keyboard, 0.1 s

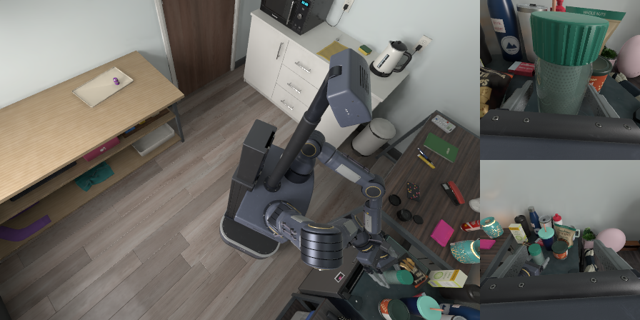R 622 838 36, 72 38 -58, -63 1 -78, 110. L 891 1179 -5, 41 27 -87, -90 0 -43, 88. Base. Camera 1186, 9 88 48, 100 -10 0

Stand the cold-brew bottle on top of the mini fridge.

L> a2 r1 w7
